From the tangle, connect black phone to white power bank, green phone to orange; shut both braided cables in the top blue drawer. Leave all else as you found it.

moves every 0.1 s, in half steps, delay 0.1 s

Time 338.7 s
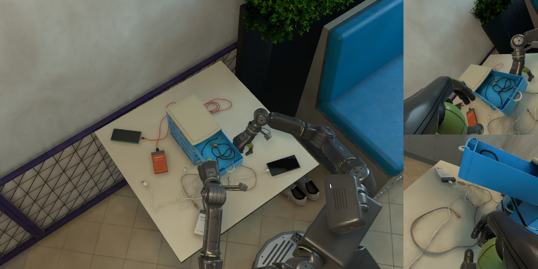C560 R543941472510595472407499463011t517529606i517566608m506543574r490540566l479539560e630910479 L507866416497597526511526404044t515483624i523424625m506424625r490459566l479461560e504855311

R498532498
R500510498
hold
hold
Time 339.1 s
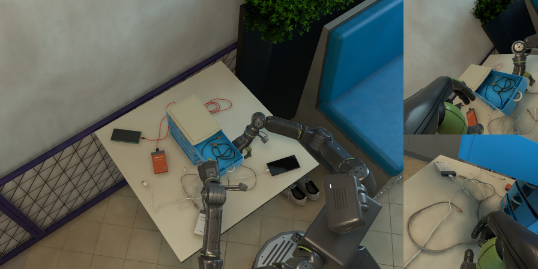C560 R542948472512595471407500463011t517529606i517566608m506543574r490540566l479539560e629913477 L507866416497597526511526404044t515483624i523424625m506424625r490459566l479461560e504855311

hold
hold
R492504500
R484512500
R482516498
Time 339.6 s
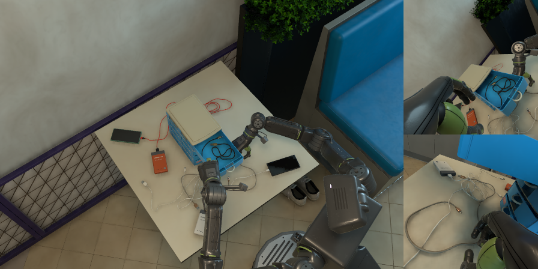C560 R540949472511595471407500463011t517529606i517566608m506543574r490540566l479539560e628913477 L507866416497597526511526404044t515483624i523424625m506424625r490459566l479461560e504855311

R484516498
R486514498
R492514500
R496514500
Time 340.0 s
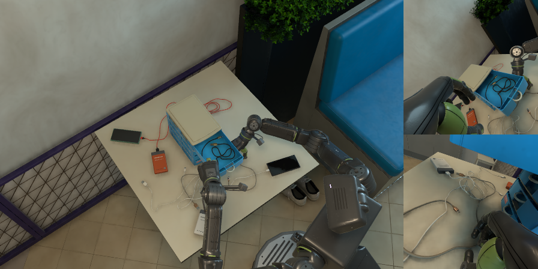C560 R537953471511595471407500463011t517529606i517566608m506543574r490540566l479539560e624913475 L507866416497597526511526404044t515483624i523424625m506424625r490459566l479461560e504855311

R500514500
R502508500
hold
Rt500500501
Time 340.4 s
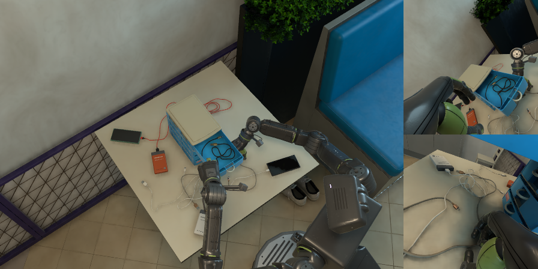C560 R536955472511595471407500463011t517529606i517566608m506543574r490540566l479539560e623914474 L507866416497597526511526404044t515483624i523424625m506424625r490459566l479461560e504855311

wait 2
R502500498
hold
R500502498
Rt500504500i500495500
hold
Ri501495500
Rt500502500i501495500
Ri501495500
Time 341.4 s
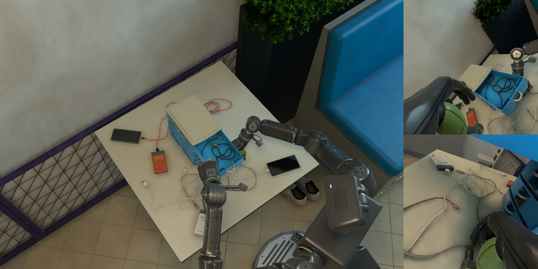C560 R536955472511595471407500463005t518532606i518561608m506543574r490540566l479539560e623914474 L507866416497597526511526404044t515483624i523424625m506424625r490459566l479461560e504855311

Rt499502500i500495500
Rt499503500i500495500
Ri500495500
Rt500503501i501495500
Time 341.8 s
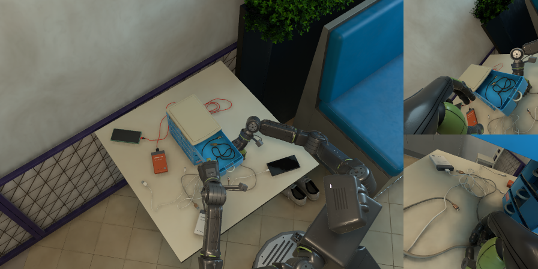C560 R536955471511595471407500463000t518534606i519556608m506543574r490540566l479539560e623914474 L507866416497597526511526404044t515483624i523424625m506424625r490459566l479461560e504855311

Rt500503501i501496500
Ri501496499
Rt500503501i500496499
Rt500504500
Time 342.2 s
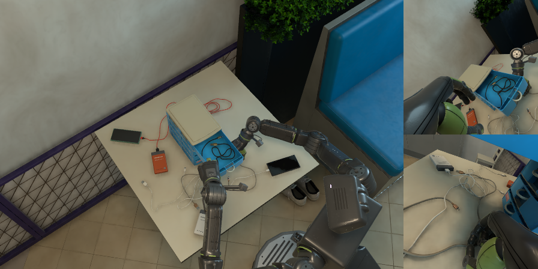C560 R536955472511595471407500463000t518537606i520551608m506543574r490540566l479539560e623914474 L507866416497597526511526404044t515483624i523424625m506424625r490459566l479461560e504855311

Rt500500499i500499499
Rt500504498i501496497m500500499r500500499l500500499
Rt501507496i502493495m500500497r500500497l500500497
Rt501509496i502492495
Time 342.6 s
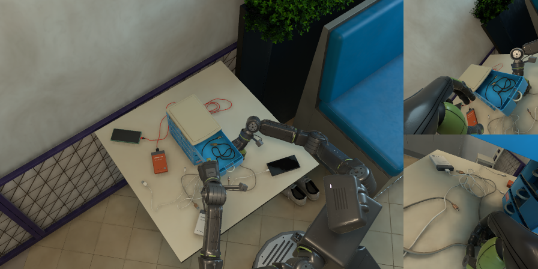C560 R536955472511595471407500463000t518537606i519551608m506543574r490540566l479539559e623914474 L507866416497597526511526404044t515483624i523424625m506424625r490459566l479461560e504855311

Rm500500497r500500497
Rm500500497r500500497l501500498
Rm500500497l501501498
Rm500500497r500500497l501501498
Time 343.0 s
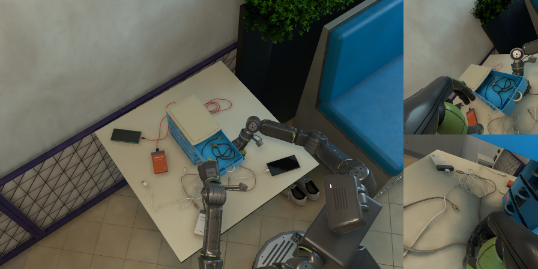C560 R536955472511595471407500463000t518538606i519550608m506544570r490540562l479539556e623914474 L507866416497597526511526404044t515483624i523424625m506424625r490459566l479461560e504855311

R502500498m500500497r500500497l500500498
R502490498m500500497l500500498
R502480498m500500497r500501497l500500498e500488508
R500466500t501507496i502493495m500500497l500501498
R502462500t500504498i501495497
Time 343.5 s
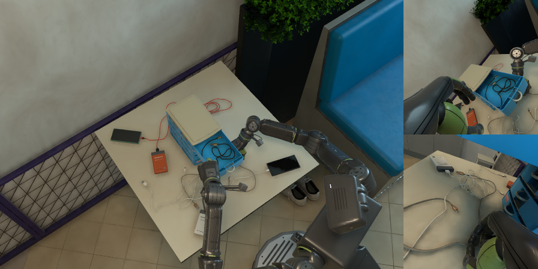C560 R536953471511595471407500463000t518538606i519551608m507544566r490540559l479540553e623913475 L507866416497597526511526404044t515483624i523424625m506424625r490459566l479461560e504855311

R502472500i501496497m500501499r499501499
Rm500501500r499502500
Rm500501501
Rr500501501l500500501
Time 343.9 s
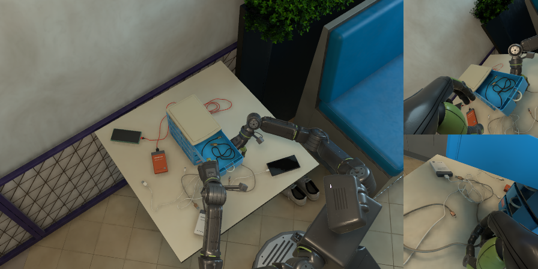C560 R536948472511595471407500463000t518538606i519551608m507544564r490541557l479541552e624911476 L507866416497597526511526404044t515483624i523424625m506424625r490459566l479461560e504855311

Rm500500501
hold
R516488492502502502500t500505498i501494497 L486508486504502500500t500496500i500504500m500505500
R540472480504508508500i501494496m500500499r500500499l500501499 L458526462512504500500
R558462470504510512500r500500498 L436540444518504502500t500496500i500504500m500505500
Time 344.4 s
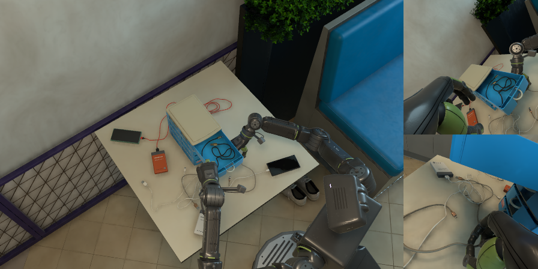C560 R538947471510596472407499464000t518538606i519551608m507545565r490543558l478541553e625911477 L504868415497596528510528405040t515481624i523426625m506426625r490459566l479461560e504856309

R564458464504510512500t500506497 L432544438518506502500t500497500i500504500m500503500
R560458462504510510500t501507496i502493495m500500499 L430546438518506502500t499497500m500502500e520548432
R552460458502510510500t501508495i502492494 L430546440518506502500t500499500i501500500e524540436
R544462452502508510500t501509495i502491494r500501499l500500499 L430546442518504502500t500493499i500503500m500504499r500500498l500500498
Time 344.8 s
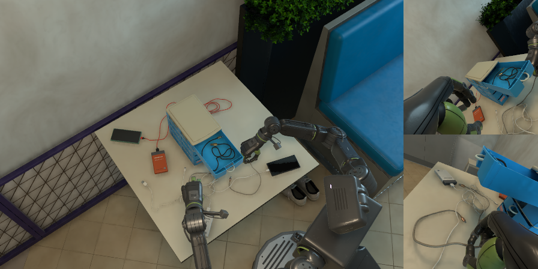C560 R550939463499597475404492472000t518538606i519551608m507545563r490543556l478542551e644913480 L489877402498591541506541409032t515477624i523430625m506430625r490459566l479461560e507867294

R536462446502504508500t501510494i502490493 L430544442518504502500t500498500i500501500m500502500r500500499l500500499
R530462440502502506500t501511494i502489492 L430546442518506502500t501491498i499505499m500505498r500500498l500500498
R524462436500502508500 L432546442518506502500t500502501i500499501m500498501r500500501l500500501
R518460436500502508500i502489492 L448534454514504502500i500498501
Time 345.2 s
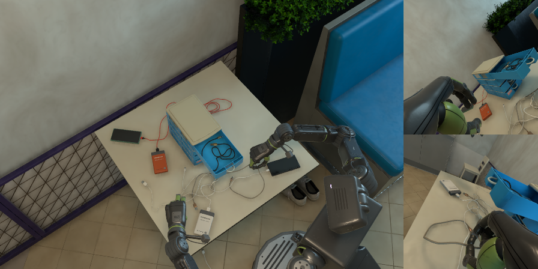C560 R557932453493597477404487475000t518538606i520550608m507545563r490543556l478542551e654912480 L476885392499585552503552415026t515473624i523432625m506433625r490459565l479461559e511875284

R514458436500502508500 L476514478
R506454440500500510500 Lm500499500
R498452444500498512500t501510494i502490493 L504496502
R490448448500498512500t501509495i502491494
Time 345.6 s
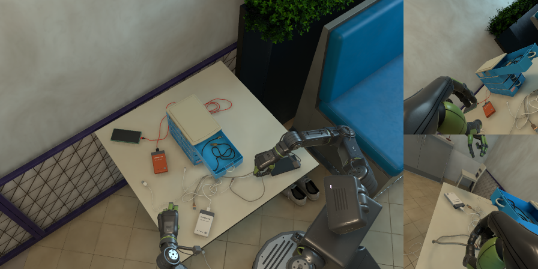C560 R559923439486597478405481476000t518538606i519550608m507545563r490543556l478542551e653911480 L468890387499582558501558418030t515475625i523431626m506431626r490459566l478461560e513878282

R484446448500498514500t500505497i501494496m500501499
R480444450500498516500
R478444452500498516500 L504498500
R476444456500500516500
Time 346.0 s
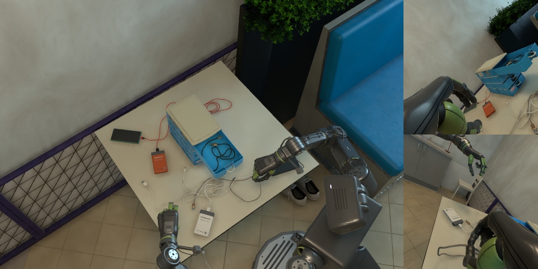C560 R554910427476594478408470474000t518538606i519551608m507546562r490543556l478542551e644912480 L468890387499582558501558418030t515476625i523430626m506431625r490459566l478461560e513878282

R472442462500500516500
R468442468500500518500
R464444476500500520500
R460444482498500522500
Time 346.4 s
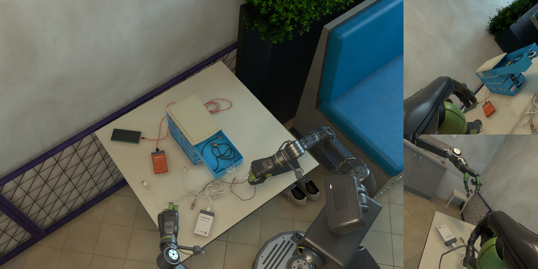C560 R546898419464591478412459474000t518538606i519551608m507546562r490543556l478542551e631910479 L468890387499582557501557418030t515476625i523430626m506431625r490459566l478461560e513878282

R456442486498502522500
R454442488498502522500
R454442488498502524500
R466456492500500518500
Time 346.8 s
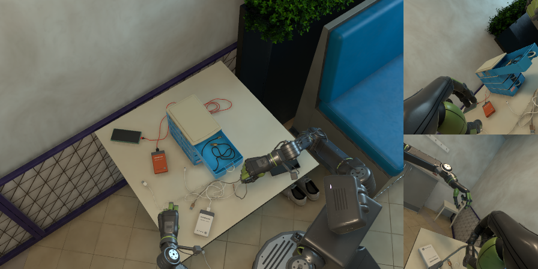C560 R536886416450584478420446476000t518538606i519551608m507546562r490543556l478542551e620908476 L468890387499582557501557418030t515476625i523430626m506431625r490459566l478461560e513878282

R486478498500500510500t501506497
hold
R504498502
hold
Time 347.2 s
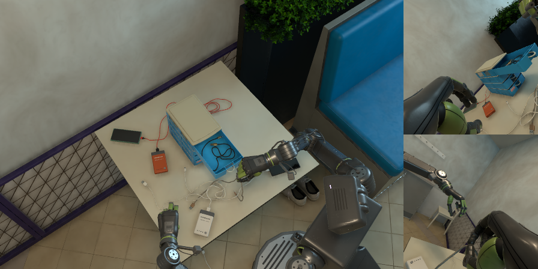C560 R532882415445580478423441476000t518538606i519551608m507546562r490543556l478542551e616907475 L468890387499582557501558418030t515476625i523430626m506431625r490459566l478461560e513878282

hold
R500496500 L504500500502502500500
R488478500500502508500 L512508494506506500500
R476458500498502514500 L522518486512512500500
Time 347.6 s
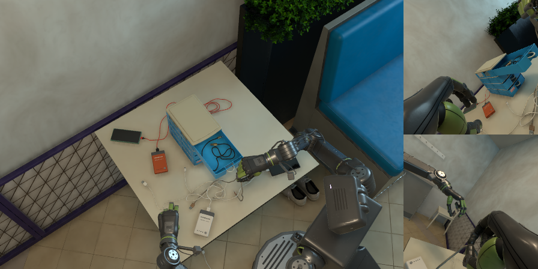C560 R531882415444580478424440476000t518538606i519551608m507546562r490543556l478542551e616907475 L469890387500581558500558419030t515476625i523430626m506431625r490459566l478461560e513878282

R470450498498502518500 L526522482516514500500
R468450498498502518500 L524522484516514500500
R466452500498502516500 L516512490
R462456506498502516500
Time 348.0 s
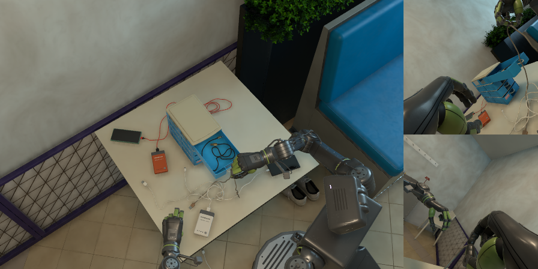C560 R524871415435572478431431478000t518538606i519551608m507546562r490543556l478542551e611906473 L473895383506575566493567426030t515476625i523430626m506431625r490459566l478461560e515880279

R458464508496502514500
R454470510496504512500
R450474512498504510500t501507496i502493495
R448478514498502508500t500506497
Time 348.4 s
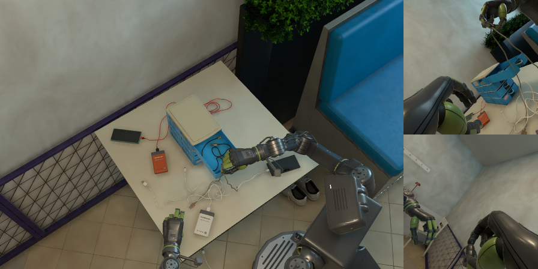C560 R515864416429566477437425480000t518538606i519551608m507546562r490543556l478542551e605904470 L474895383506574566493567426030t515476625i523430626m506431625r490459566l478461560e515880278

R446480514498502508500t501507496e478478492
R450482514498504506500t501508496i502492494e484466502
R470486510t501509495i502491493e490472504
R494494504500500502500t501511494i502490492
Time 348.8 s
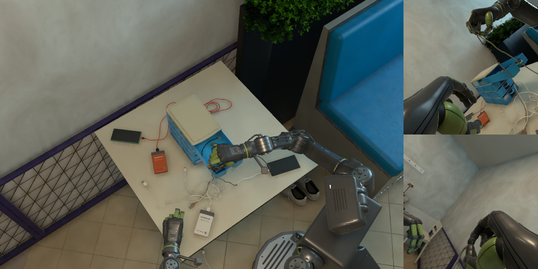C560 R501860419425562478440422483000t518538606i519550608m507546562r490543556l478542551e600899468 L473895383506574566493567426030t515476625i523430626m506431625r490459566l478461560e515880278

R504496500500500502500t501509495i502491493
Rt500506497i501494496
Rt500505497
hold
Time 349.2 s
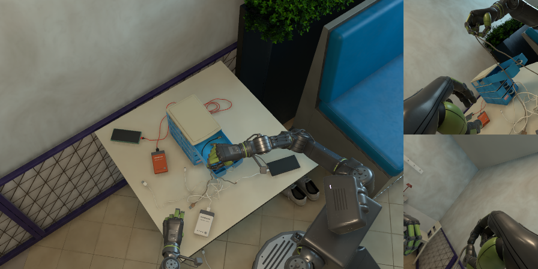C560 R501860419424562478441421483000t518538606i520551608m507546562r490543556l478542551e600897469 L474895383506574566493567426030t515476625i523430626m506431625r490459566l478461560e515880278

hold
hold
R504498500
L510500504
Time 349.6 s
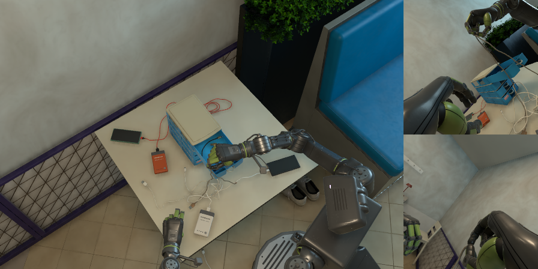C560 R501860419424562478441421483000t518538606i519550608m507546562r490543556l478542551e600897469 L474895383506574566493567426030t515476625i523430626m506431625r490459566l478461560e515880278

L542512520490498500500
L578524538478498498500
L596528546474496498500
L598528548474496498500e494486506
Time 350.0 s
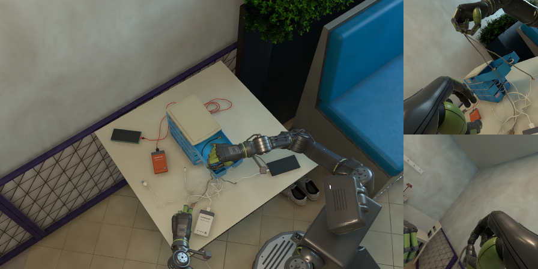C560 R501860419425562478441421483000t518538606i519550608m507546562r490543556l478542551e600898469 L482899387506579560494561421030t515476625i523430626m506431625r490459566l478461560e516880277

L598530546474496498500e486486516
L596530548472496498500e476488532
L596532548474496498500
L594532550478496500500
